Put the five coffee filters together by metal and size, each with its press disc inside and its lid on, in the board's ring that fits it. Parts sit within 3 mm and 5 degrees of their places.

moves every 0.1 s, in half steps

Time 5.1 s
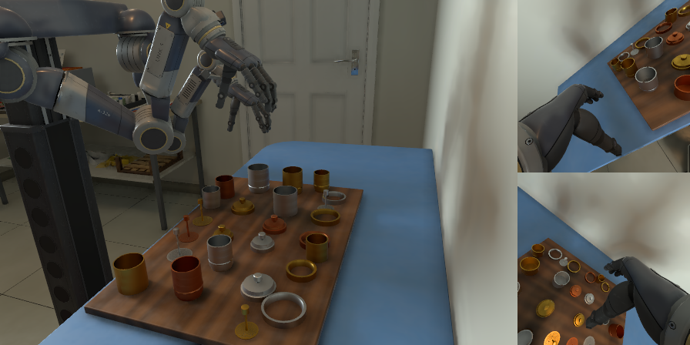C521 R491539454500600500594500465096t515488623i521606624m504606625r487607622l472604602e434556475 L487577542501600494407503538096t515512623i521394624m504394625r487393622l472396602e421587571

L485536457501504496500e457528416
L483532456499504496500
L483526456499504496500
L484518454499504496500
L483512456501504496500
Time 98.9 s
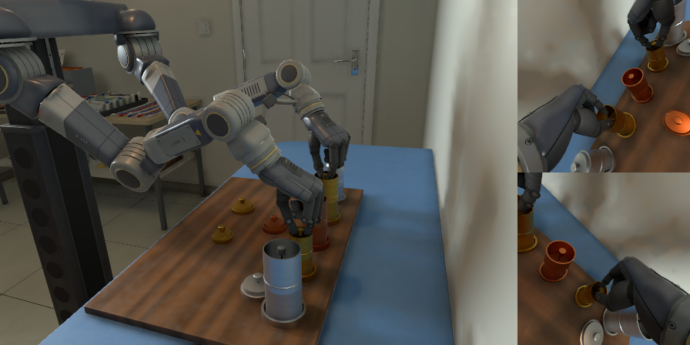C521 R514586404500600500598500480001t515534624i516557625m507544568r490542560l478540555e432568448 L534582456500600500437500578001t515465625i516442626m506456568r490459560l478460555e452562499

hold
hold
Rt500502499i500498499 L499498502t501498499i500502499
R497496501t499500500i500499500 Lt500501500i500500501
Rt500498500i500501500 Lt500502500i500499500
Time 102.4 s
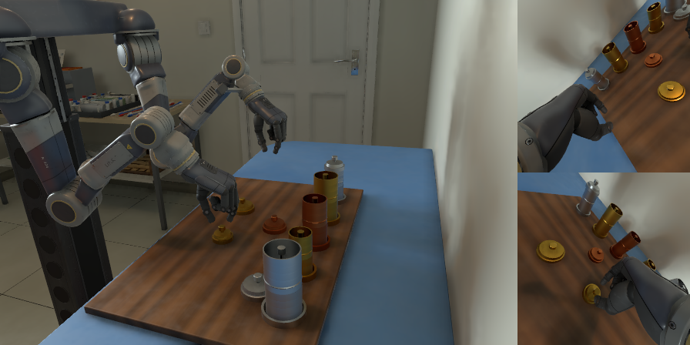C521 R475597439500600500600500498013t515527624i515566626m506543574r490540566l478539559e389591455 L504581507500600500419500559010t515471625i515436626m507456574r490460566l479461560e432584517

R498528499t500505500i500495500
R498528499t500505500i500495500 Lt500502500
R498516499t500504500i500495500
R497506501t500504500i500496500
Rt500501499 L499498497
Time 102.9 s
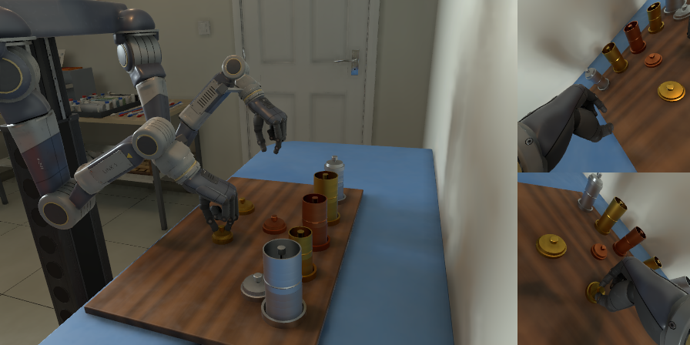C521 R475602438500600500600500498004t515533625i515560626m506543574r490540566l478539559e385591453 L504581507500600500419500559013t515473625i515434626m507456574r490460566l479461560e432584517

Rt501504499i501495498m500500498r500500498l501500499 L497488484500502500500e506492483
R501496498m500500497r500500497l501500497 L497480465500504500500
R504478493t501506499i501495499m501500497 L498490436500508500500
R513458487t500506499m500500497r500500497l500500498e550488521 L498504413500512500500
R531446472498500499500m500500497l500501498 L497514404500512500500
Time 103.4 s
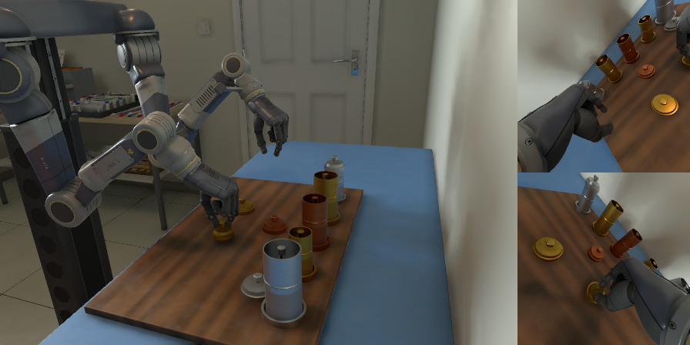C521 R475599437500600500600500498003t515533624i516559626m506543571r490540563l479539557e391590455 L504579496500600500422500562013t515473625i515434626m507456574r490460566l479461560e432582512

R548444459i501494498r500501498 L497518404500512500500
R557448450 L499522404501512498500
R562452447 L499524404501512498500
R563456445 L496524406498512499500e493490478
R561460445 L496526408498512499500e494486475
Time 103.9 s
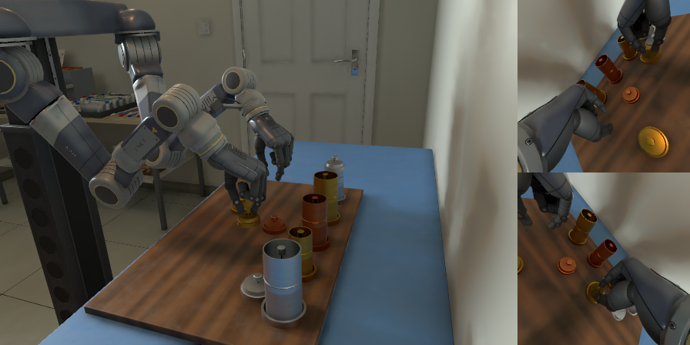C521 R492584423500600500600500498003t515533625i516558626m506543569r490541561l479540555e417580456 L504586467500600501431499572013t515473625i515434626m507456574r490460566l479461560e430580507

R563462445 L497532410498512499500
R565464444 L497536416498510499500
R566468442 L497540440498508499500
R563476445 L498536468
R545496460 L499522489
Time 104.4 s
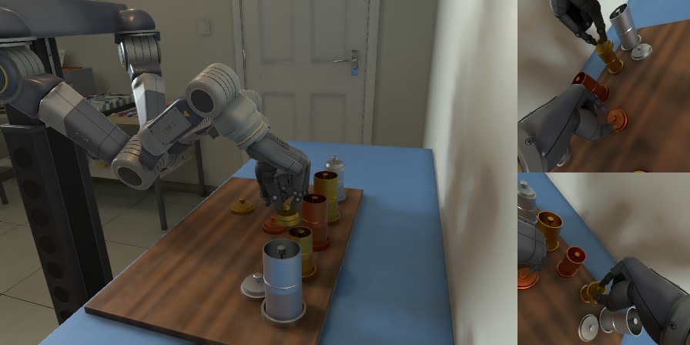C521 R510576407499600500600501498003t515533625i516558626m506543569r490541561l479540555e434565446 L503596448499600500437499577013t515473625i515434626m507456574r490460566l479461560e429578504

R527512477
R511512493 L497498503
R502504501
hold
hold
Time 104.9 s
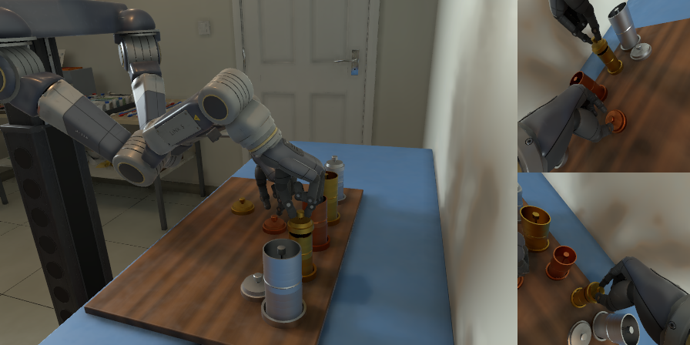C521 R514578404500600500600500498003t515533625i516558626m506543569r490541561l479540555e435563444 L503597447500600500437500577013t515473625i515434626m507456574r490460566l479461560e429579504

hold
hold
hold
R497498503t502505499i500496499m500500499r500501499
hold
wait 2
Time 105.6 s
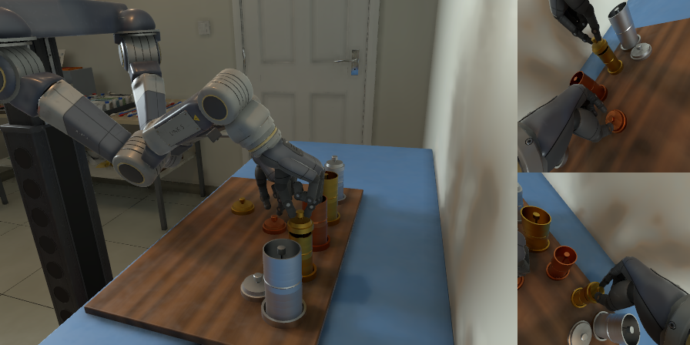C521 R514578404500600500600500498003t516533625i516559626m506544568r490541560l479540555e435563444 L503597448500600500437500577013t515473625i515434626m507456574r490460566l479461560e429579504

R499510502
R499520504t500505498i501495498
R499520502
R500514500
R497508501
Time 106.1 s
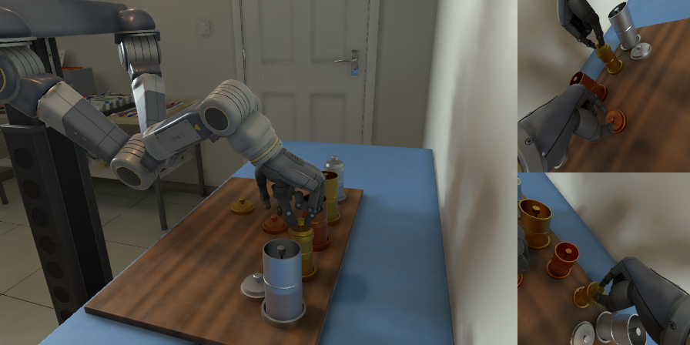C521 R514582404500600500600500498003t516533624i516559625m506544568r490541560l479540555e434565444 L503597448500600500437500577013t515473625i515434626m507456574r490460566l479461560e429578504

hold
hold
hold
Rt500504499 L500516500501502498500t500496500i500503500
R497498501t500502500i500498500 L500530500t500494500i500506500
R499496502t500499500i500501500 L499526502500500500500t500494500i500506500
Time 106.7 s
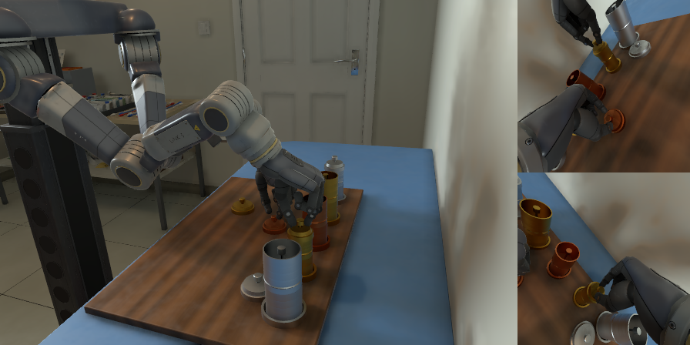C521 R514582404500600500600500498004t516533624i516559626m506543568r490541560l479540555e434565444 L504600447500600500438500578009t515470625i515437626m507456574r490460566l479461560e428579505

Rt500498500i500502500 L499514502t500495500i500506500
R497496501t500497500i500503500 Lt500498499i500503499
R496492501t500496500i499504500e507492504 L497502501t500495498i501505498m500501498r500500498l500500498
R486476497i499505500m500500502r500500502l500500502 Lm500500497r500500497
R471460492500502500500 L497496501t501494499i501505499m500500497l501500497
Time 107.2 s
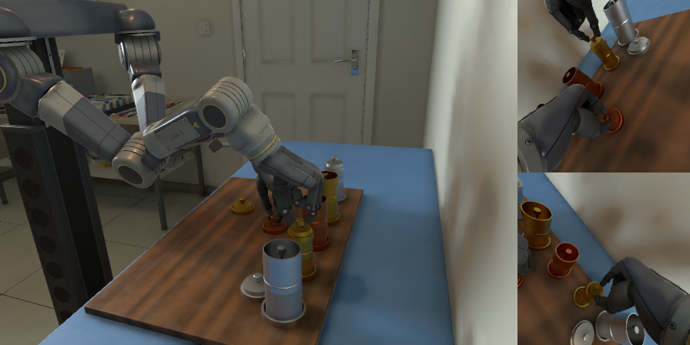C521 R513580404500600500600500498010t516528624i515564626m506543569r490541561l478540555e434564445 L504602447500600500437500578003t515467624i516441625m507456572r490460564l478461558e428580506

R441464480500506500500m500501503r500500502 L497476501m500500497r500500497
R415476471500506500500m500500502r500500502l500500502 L500452500m500500497l500499498
R399490468500506500500i500501500m500500502r500500502 L503428497t500495499r500499498
R397498467502508501500m500500502r500500502 L508414494
R400504466501508503500m500500502 L518412485e533452452
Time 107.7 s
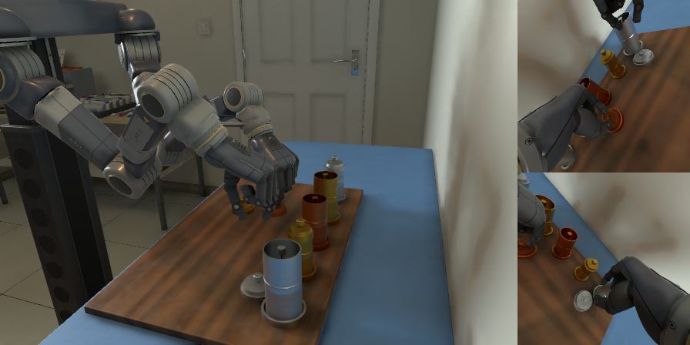C521 R494574398501600499600499493012t515528624i515566626m506544572r490541564l478540558e429570444 L504591447500600500437500578003t515466625i516441626m507456569r491459561l478460555e432575501

R402506467499508502500m500500502r500499501l501499501 L530420474
R400506466499508502500r500499501 L542434464
R399506468502508501500 L553446457
R399510468502508501500e477516488 L561460451
R403514469499506502500 L562476449
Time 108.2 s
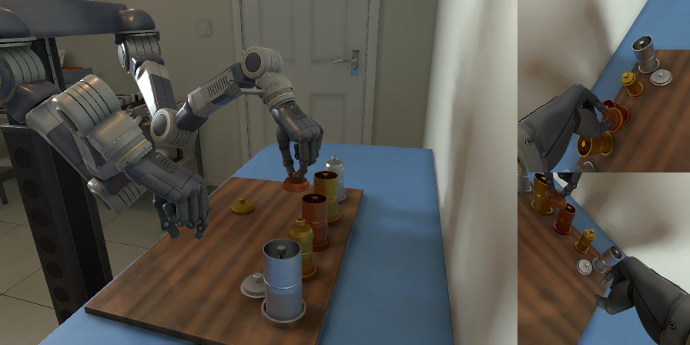C521 R464577387501600500599499484013t515528624i515567626m506544574r490540566l479539559e421577440 L517571436500600501437499578003t515466625i516441626m507456569r491459561l478460555e445558490

R420520475499506502500 L544502464
R441526482 L524520481
R467516493 L508518494
R489504501
R499498502500502500500
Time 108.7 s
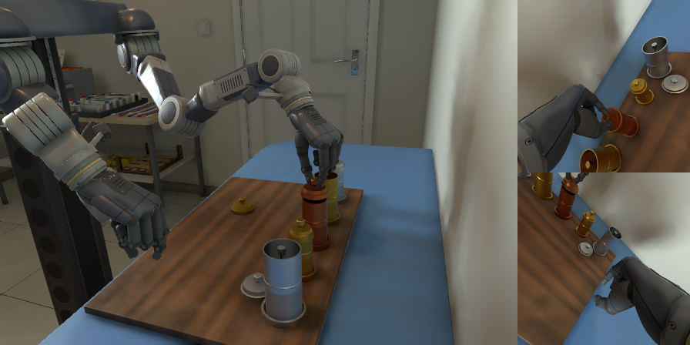C521 R451581383500600500598500482013t515528624i515567626m506544574r490540566l479539559e415581439 L524573430500600500437500578003t515466625i516441626m507456569r491459561l478460555e450552489

L497500501
hold
hold
L499510502
L499522504
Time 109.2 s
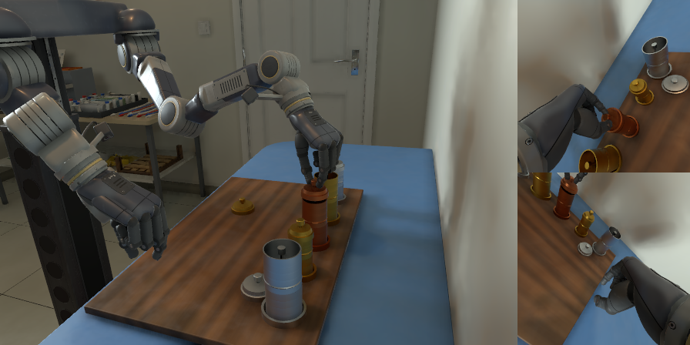C521 R451581382500600500598500481013t515528624i515567626m506544574r490540566l479539559e415581439 L524574430500600500437500578003t515466625i516441626m507456569r491459561l478460555e449553489

L499524504
L499516504
hold
L499502504
hold
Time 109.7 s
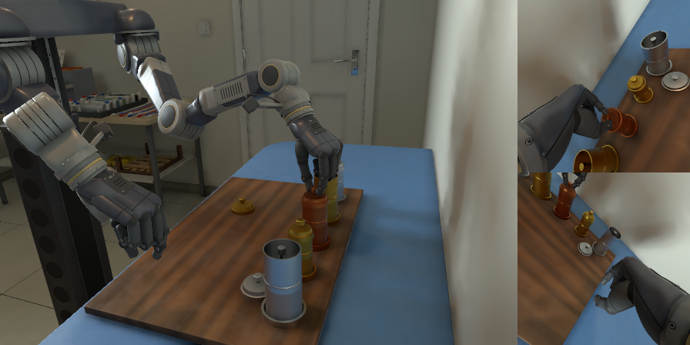C521 R451581382500600500598500481013t515528624i515567626m506544574r490540566l479539559e415581439 L524578430500600500437500578003t515467625i516441626m507456569r491459561l478460555e449555490

hold
R505486504500506500500t500499500 Lt501496499i500504499l500500499
R511476506500514500500 L499500504t500499500i500501500l500500499
R520480509500522500500 Lt500501500i500499500l500500501
R527490509500530500500 Lt500502500i500498500l500500501
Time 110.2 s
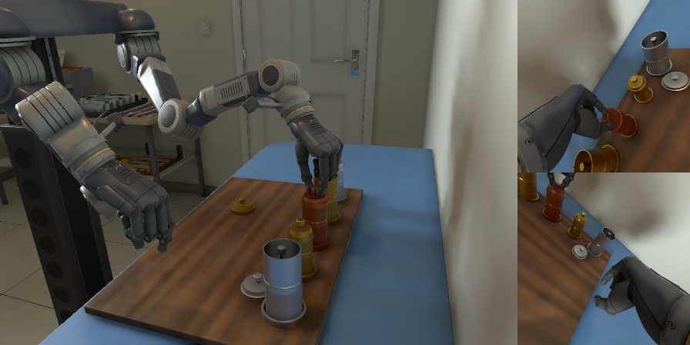C521 R454578383500600500595500468013t515527624i515567626m506544574r490540566l479539559e417580440 L524578430500600500437500578005t515468625i516440626m507456569r491459561l478460555e449555490

R530498510498536499500 L499498504t500503500i500496500
R530504510498538499500 L497492503t500504500i499495500
R530506512500536500500 L490476509t500505500i499493500m500500502r500500502l500500501
R528508510500536500500 L480462521l500500502
R528508510500536500500 L459474545i500498500m500500502
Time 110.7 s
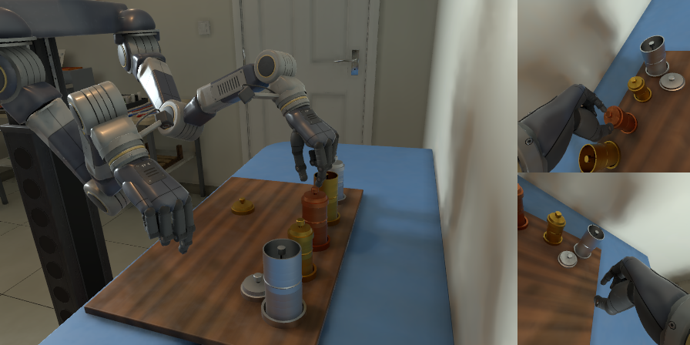C521 R463580385500600500578500437013t515527624i515567626m506544574r490540566l479539559e415581448 L521573433500600500437500578014t515473625i515433626m507456570r491459562l478460557e448555490

R528508510500536500500 L439498568m500500502r500500502l500500502e455554514
R530508510498536499500 L430518575m499500502
R530510510498536499500e509494524 L432530576m499500502r499500502l501500501
R530510510500534500500e513490523 L433536574m500500502r500501502l501501501
R530508510500536500500 L433538574r500500502
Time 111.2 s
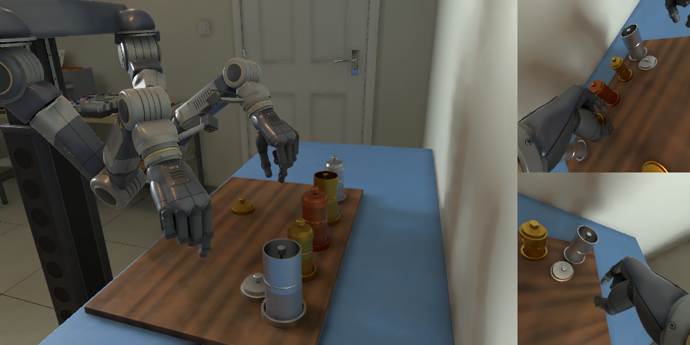C521 R471582388500600500553500415013t515527624i515567626m506544574r490540566l479539559e417580454 L503579453501600500437501578014t515474625i515433626m506456573r490460565l479460559e434573498

R528508510500536500500 L435540573r500500501
R528510510500536500500 L435544573m500500501
R528510510498536499500 L436548569
R530508510498536499500 L440552564
R529508508500536500500 L457548547
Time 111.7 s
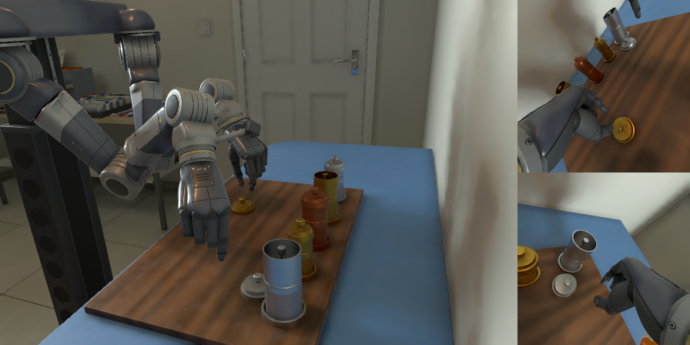C521 R479585390500600500524500403013t515527624i515567626m506544574r490540566l479539559e421576457 L488591470501600500437501578014t515474625i515433626m506456574r490460566l479461559e420587519

R529510508500536500500 L476542528
R529512508500536500500 L490524511
R529512508500536500500 L497508503
R529512508500536500500
R529514508501534498500
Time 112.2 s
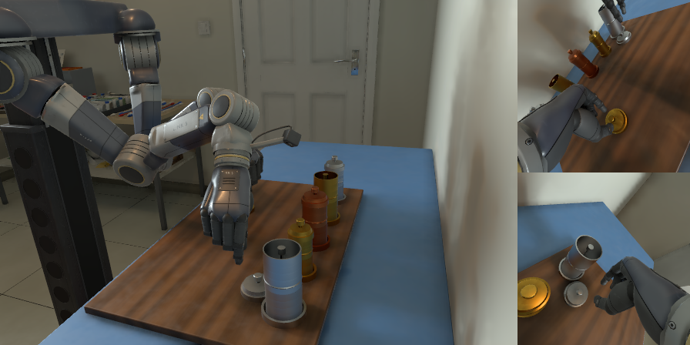C521 R488589392499600500486500401013t515527624i515567626m506544574r490540566l479539559e429569457 L485597473500600500437500578014t515474625i515433626m506456574r490460566l479461559e416590526

R529518508501534498500
R527524509500534500500
R517530506500524500500
R509532503500514500500
R503520503
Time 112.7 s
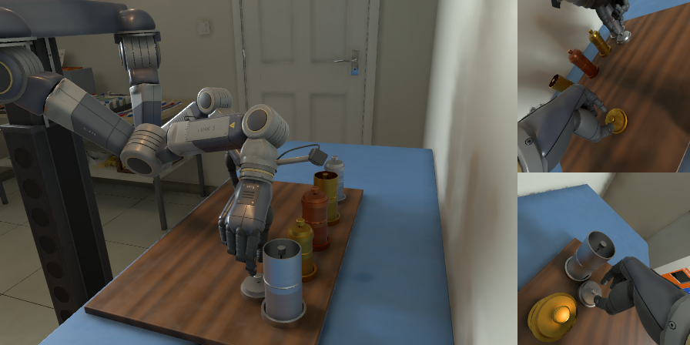C521 R494596393499600500464500407013t515527624i515567626m506544574r490540566l479539559e435562455 L485597473500600500437500578014t515474625i515433626m506456574r490460566l479461559e416590526

hold
R497500501501500498500
hold
hold
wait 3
R496498499 L496500499
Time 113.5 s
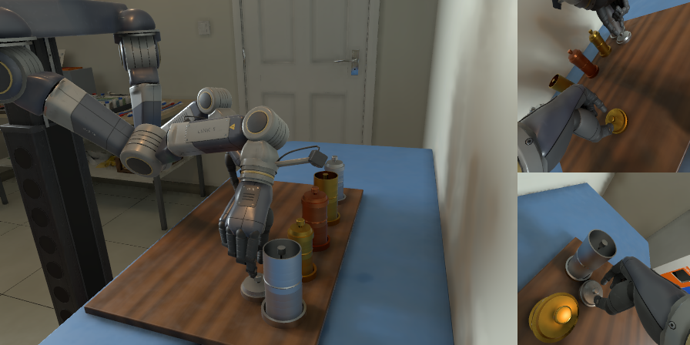C521 R494597393500600500464500407013t515527624i515567626m506544574r490540566l479539559e435563455 L485597473500600500437500578014t515474625i515433626m506456574r490460566l479461559e416590526

hold
R498498499 L498500499
hold
hold
R497514501t500504500i500495500 L497514501t500495500i500505500
R497528501t499505500i500494500 L497528501t500494500i500506500
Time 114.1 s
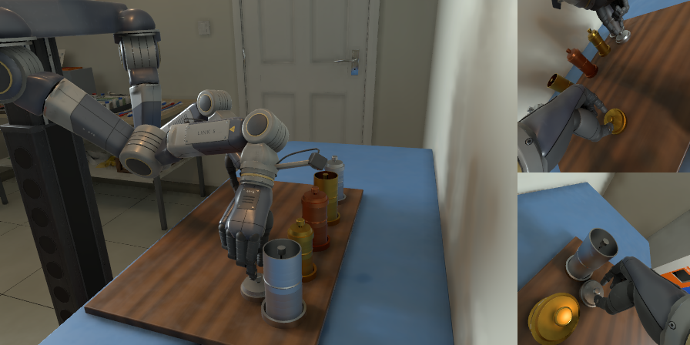C521 R494599393500600500465500407010t515529624i515564626m506544574r490540566l479539559e435563455 L484599473500600500437500578010t515471625i515435626m506456574r490460566l479461559e416590527

R497526501i500494500 L497526501t500494500i500506500
R497514501t500504500i501495500 L500516500t500495500i500506500
R497506501t500504500 Lt500497499i500504499
Rt500502500 L497502501t500495498i501505498m500500497r500500498l500500498
Rt501504499i501494498m500500499r500500499l500500499 Lr500500497
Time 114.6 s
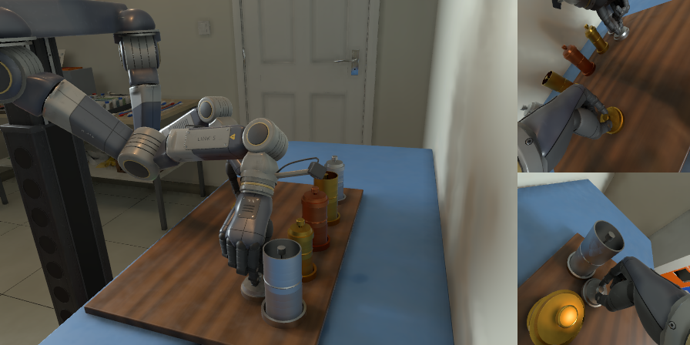C521 R494602393500600500464500407004t515532625i516560626m506544574r490540566l479539559e434564454 L485602473500600500437500578004t515467624i516441625m507456573r490460565l479461558e415591530

R497496501m500500497r500500497l500500498 L499496502t501494499i501506499m500500497r500500497l500500497
R498472499t501505498i501493498l500500497 L503474499m500500497r500500497
R500444500m500500497r500500497 L510450495m500500497r500499498l500499498e518486447
R499416502m500500497l500501498e523468506 L532432488r500499498
R497398501m500500497r500501498e528460505 L553424482
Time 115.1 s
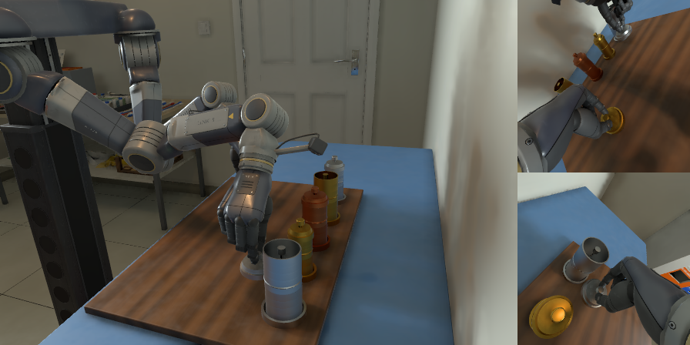C521 R494588393500600500464500407004t515532624i516558626m506544570r490540562l478540556e436561455 L490591471500600500437500578003t515467625i516441626m507456569r490459561l478460555e419588520

R498392499500498500500e528458499 L567428476
R499396497500494500500e525460496 L574438475
R501412496500484500500e518468496 L581444473
R503434492500474500500e511480498 L584448471
R505464491499468502500 L584450471
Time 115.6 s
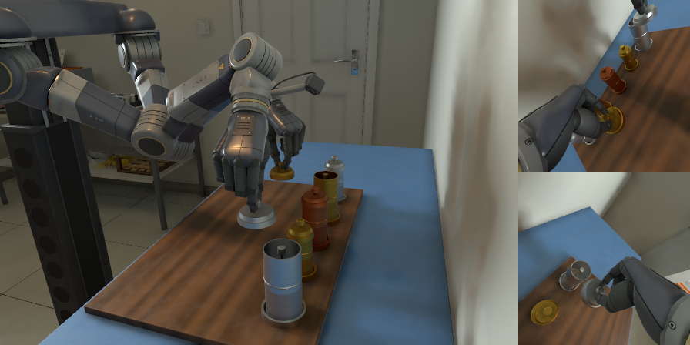C521 R495565392500600500479500402004t515532624i516558626m506544568r490541561l478540555e442552455 L512575463499600500437499578003t515467625i516441626m507456569r490459560l478460555e438572500

R505486491500466500500 L584454471
R505498491500464500500 L586464470
R505500491498462499500 L584476470
R505500491498462499500 L562500479
R505498491501464498500 L534520488
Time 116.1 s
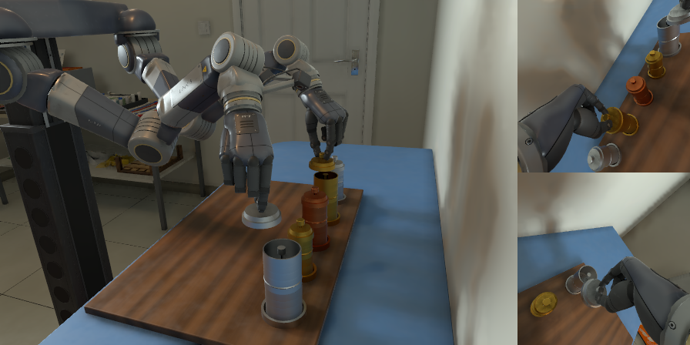C521 R497565389499600500514500401004t515532624i516558626m506544568r490541561l478540555e440556455 L533570456499600501437499578003t515467625i516441626m507456569r490459560l478460555e455556496

R505498491501464498500 L513520494
R506498489500464500500
R506500489500464500500
R505500491500464500500
R505498491498462499500
